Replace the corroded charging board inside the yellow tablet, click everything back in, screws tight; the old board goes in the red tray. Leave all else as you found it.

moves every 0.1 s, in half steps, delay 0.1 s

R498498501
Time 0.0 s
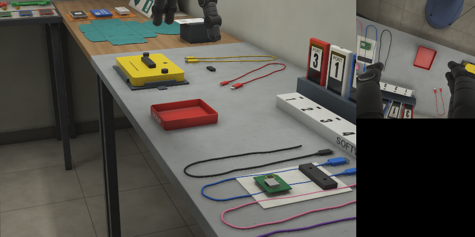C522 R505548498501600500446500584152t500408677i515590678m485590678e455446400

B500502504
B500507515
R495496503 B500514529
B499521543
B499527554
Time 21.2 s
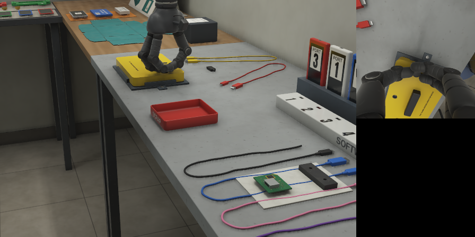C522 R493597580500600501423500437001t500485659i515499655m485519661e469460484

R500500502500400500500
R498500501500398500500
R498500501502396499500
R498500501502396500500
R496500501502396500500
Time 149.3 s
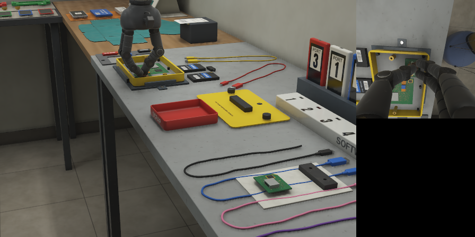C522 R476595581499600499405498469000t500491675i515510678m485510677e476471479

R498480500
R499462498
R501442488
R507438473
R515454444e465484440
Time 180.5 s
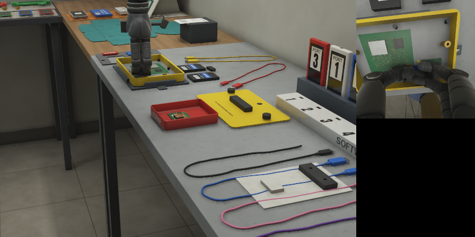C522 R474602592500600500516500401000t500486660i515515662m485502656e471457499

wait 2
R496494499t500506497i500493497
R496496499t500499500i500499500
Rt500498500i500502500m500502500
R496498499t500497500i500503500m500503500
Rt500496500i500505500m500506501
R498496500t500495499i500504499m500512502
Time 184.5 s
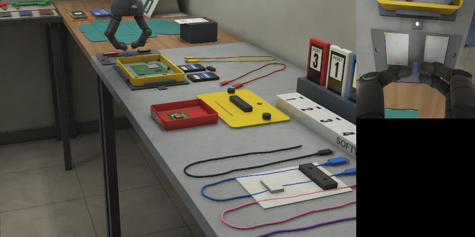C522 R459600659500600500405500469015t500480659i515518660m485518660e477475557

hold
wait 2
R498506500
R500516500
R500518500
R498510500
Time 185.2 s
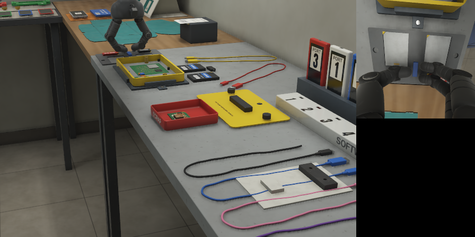C522 R460602659500600500405500468015t500480659i515518660m485518660e477476558

R498504500
R498502500
hold
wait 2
Rt500505500i500494500m500495500
hold
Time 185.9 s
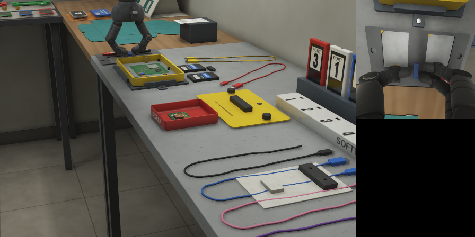C522 R460604659500600500405500468015t500480659i515518660m485518660e478477558

Rt500505500i500494500m500495500
Rt500504500i500499500m500495500
Rt500499500i500500499m500495500
Rt500501498i500497498m500498498
Rt500506496i500494497m500495497
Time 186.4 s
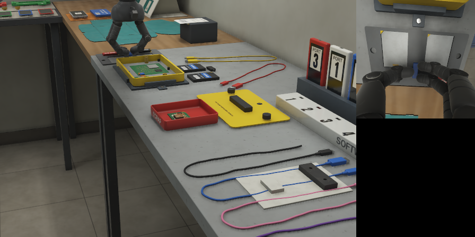C522 R460604659500600500405500468005t500485659i515513661m485512661e478477558

Rt500511493i500491496m500493495
Rt500512493i500490495m500491495
hold
hold
R496496499
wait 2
R499494498
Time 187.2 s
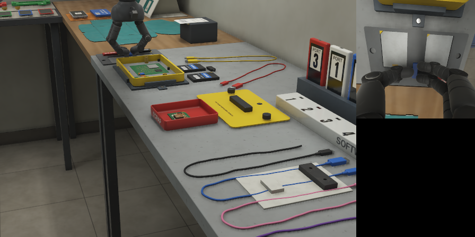C522 R460604659500600500405500468005t500485659i515512660m485512660e478477558

hold
R498494500
R498492500
R496484499
R496472499
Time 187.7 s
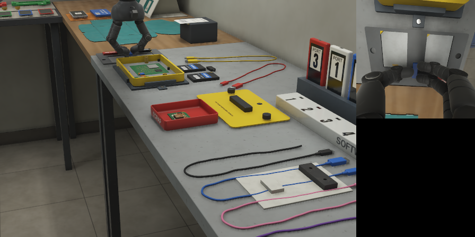C522 R460604659500600500405500468005t500485659i515512660m485512660e478477558

R498456500500490500500
R498440500500474500500e490478489
R501432486500460500500
R506428465500450500500
R514442433500442500500
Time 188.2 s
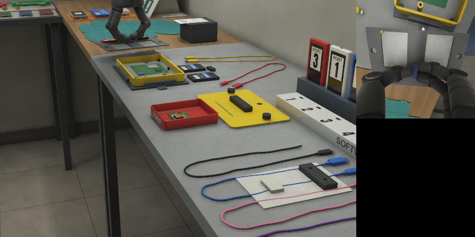C522 R460591657500600500414500449005t500485659i515512660m485512660e475471554

R520468406500434500500
R527490387500430500500e523502395
R528496383500430500500
R528498385498430500500
R525496387498432500500
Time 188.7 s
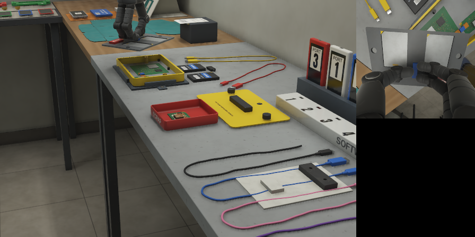C522 R467586631500600501458501409005t500485659i515512660m485512660e478467528

R524496391498434500500e517524393
R522496398498440500500
R521502412498446500500e503516418
R517510430498454500500e490496440
R510520451498460500500e494498464
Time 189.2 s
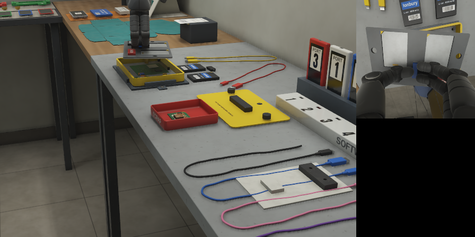C522 R474587605499600501512501401005t500485659i515512660m485512660e481472501

R504532476498468500500
R500534492498480500500
R499526498499490498500
R498510500
R496502499
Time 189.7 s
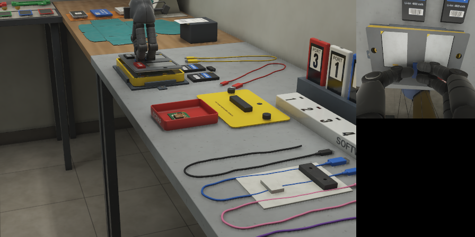C522 R475594600500600500532500405005t500485659i515512660m485512660e481472497

hold
hold
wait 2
R496500499504500501500
R497504497508502502500
R497504497
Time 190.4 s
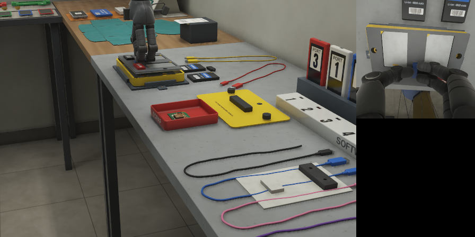C522 R475595600500600500532500405005t500485659i515512660m485512660e482473497

R497502497
R496502501
R496502501
R498504500
R498504500
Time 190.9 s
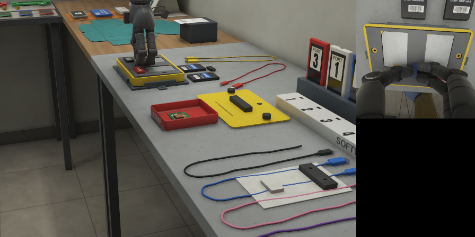C522 R475597600499600503531503405005t500485659i515512660m485512660e483476495

R498504500
R498504500
R496502499
R496500499
hold
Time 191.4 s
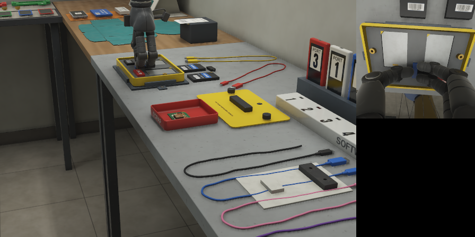C522 R475599600499600503531503405005t500485659i515512660m485512660e484477495

hold
R498498500t500509494i500492496m500493496
Rt500503498i500497499m500498499
Rt500499500i500501500m500501500
Rt500498500i500502500m500502500
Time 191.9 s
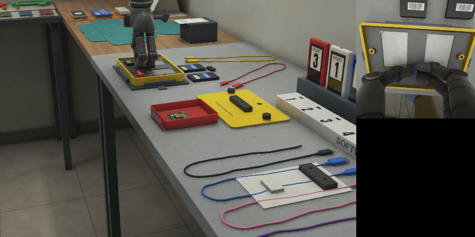C522 R475600600499600503531503405005t500485659i515512660m485512660e484477495

Rt500496500i500504500m500504500
Rt500496500i500505500m500506500
Ri500504500m500504500
hold
hold
hold
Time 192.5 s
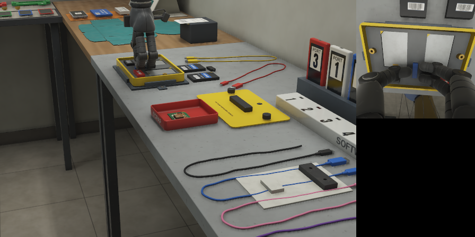C522 R475600600499600503531503405014t500480659i515517660m485517660e484477495

R496494499500502498500
R496482499500512498500
R496472501500526500500
R490472508498554500500
R484480517498578500500
R478488523498588500500e503498532
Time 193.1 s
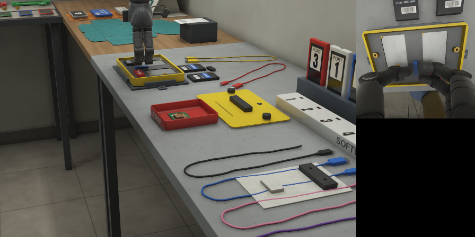C522 R474596601500600503511503401015t500480659i515517660m485517660e483475495

R475496525498588501500e504502534
R476498523498590501500e504502536
R475496525498592501500e504502534
R475496525500592500500
R475498525500590500500
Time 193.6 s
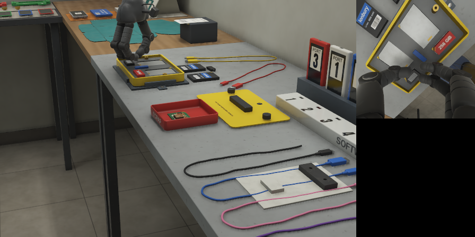C522 R469595607501600500435501424015t500480659i515517660m485517660e483473505

R476498523500580502500
R483500519500550502500
R490504508
hold
R496498499
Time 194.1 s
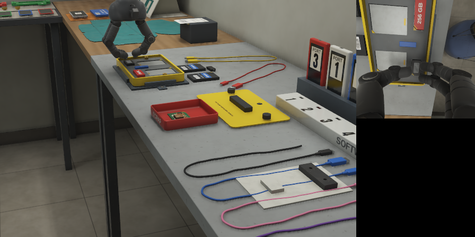C522 R464595613500600500405500469015t500480659i515517660m485517660e482472511

hold
hold
hold
R498502501t500507500i500495500m500495500
R498506501
R496508501i500495500m500495500
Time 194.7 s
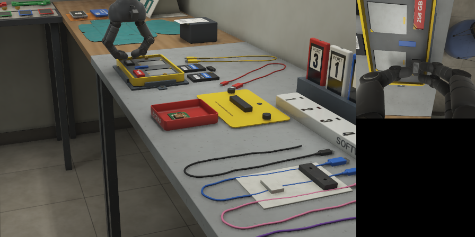C522 R464596613500600500405500469009t500484659i515515660m485515660e483473512

R496508501t500504500i500495500m500495500
R498506500t500504500i500495500m500495500
R498504500t500504500i500495500m500495500
R496508499t500501498i500498499m500498499
R496514499t500507495i500494497m500494497
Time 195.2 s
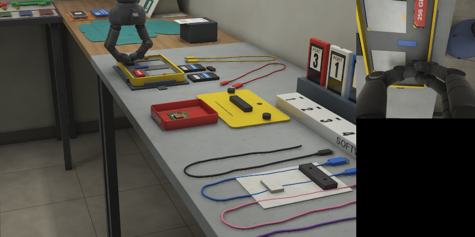C522 R464599613500600500405500469000t500491659i515508660m485508660e483473513

R497520497t500512492i500490494m500490494
R499524498t500515490i500488493m500487493
R502522499t500512492i500489495m500489495
Rt500511494
R502508499t500510495
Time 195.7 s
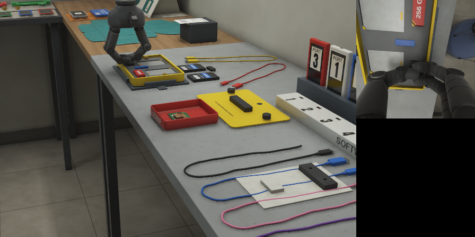C522 R463600613500600500405500468000t500496654i515505655m485504655e484474514

R502498499e505510495
R502490499
R500486498t500511493
R496486499t500511493
Rt500509494i500492496m500492496
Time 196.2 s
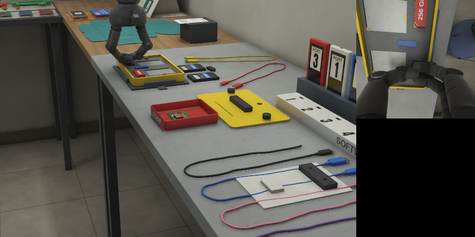C522 R464599613500600500405500469000t500496655i515504657m485504657e484474513

Rt500509495
hold
Rt500508496i500493497m500493497
Rt500507496i500494497m500494497
R498494500t500506496i500494497m500494497
R499482498t500501498i500499499m500499499
R500470490t500492501i500508501m500508501
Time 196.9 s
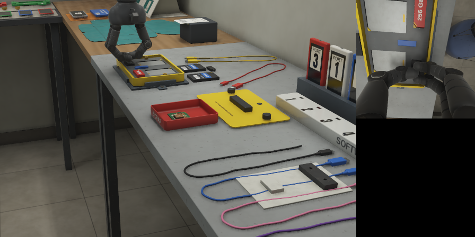C522 R464598613500600500405500469000t500495657i515504658m485504658e483474512

R508472465t500486503i500514502m500514502
R517484438t500486503i500513502m500513502
R523494421t500492501
R524496417
R522498425e499524419
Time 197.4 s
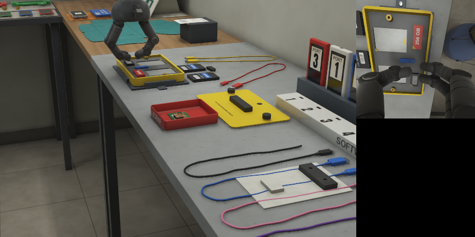C522 R468594600500600501405500469015t500480659i515518660m485518660e484477498

R518498434i500499500m500499500e482492436
R515496446t500501500i500499500m500499500e475474451
R510498457e475472465
R506504475e483478484
R503508486e489482495
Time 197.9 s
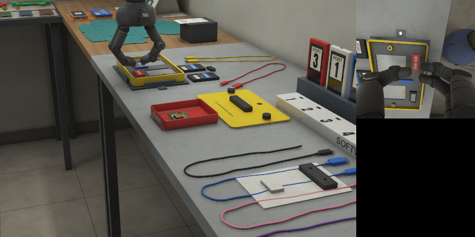C522 R473594586500600500405500468015t500481658i515518660m485518660e480476482

R501506496e496492501
hold
hold
R496496499
R496498499
hold
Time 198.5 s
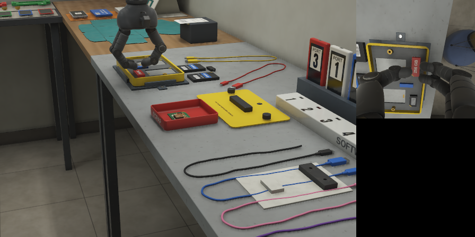C522 R473595584500600500405500469014t500481658i515518660m485518660e478473481

hold
hold
R498502500t500505500i500495500m500495500
R498506500
R498508500i500495500m500495500
R498508500t500503500i500495500m500495500
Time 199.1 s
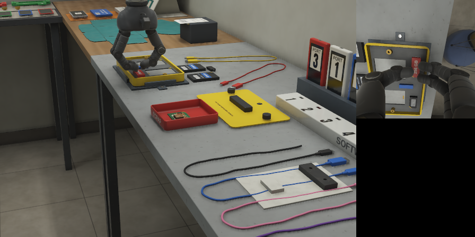C522 R473597584500600500405500469006t500485658i515514660m485514660e478474482

R499506498t500503500i500495500m500495500
R499506498t500504500i500495500m500495500
R496508499t500504500
R496514499t500499500i500499500m500499500
R498520500t500504498i500496498m500496498
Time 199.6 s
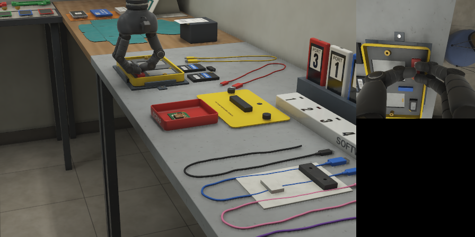C522 R474599584500600500405500469000t500490658i515508660m485508660e479475482

R498526500t500510494i500491495m500491495
R500524502t500516490i500487493m500487493
R500520500t500513493
R500508500t500511494
R500498500t500510495
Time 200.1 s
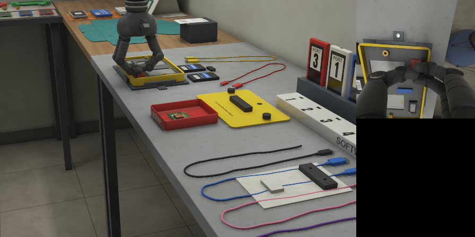C522 R473600584500600500405500469000t500495654i515503655m485503655e480475483

R500490500
R498486500m500490496
R496486499t500511493i500490495
Rt500510494i500491496m500492496
Rt500509495i500493497m500493497
